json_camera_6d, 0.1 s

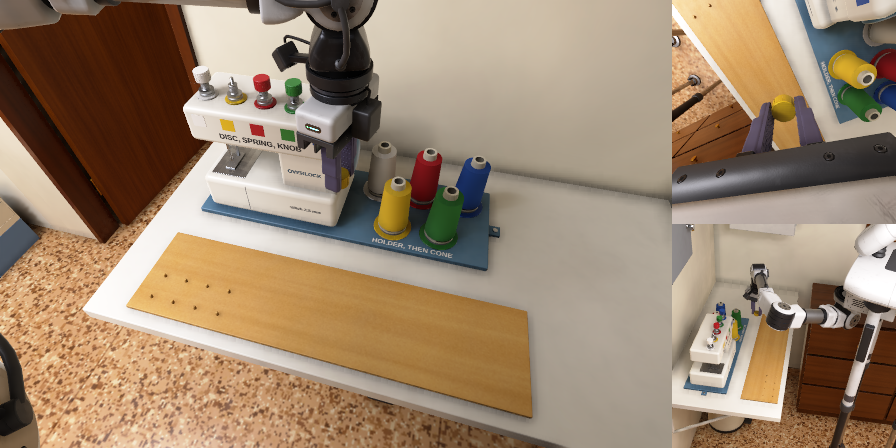R 5 -66 503, 1 65 76, 49 -66 56, 25. Base. Camera 588, -1 -65 -76
{"arm": {"position": [0.005, -0.066, 0.503], "rotation": [-0.872, -0.366, 0.326, 0.490, -0.664, 0.565], "gripper": 0.025}, "base": [0.000, 0.000, 0.000]}

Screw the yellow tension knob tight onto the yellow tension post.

{"arm": {"position": [-0.031, -0.113, 0.513], "rotation": [-0.937, -0.257, 0.235, 0.348, -0.713, 0.609], "gripper": 0.019}, "base": [0.000, 0.000, 0.000]}
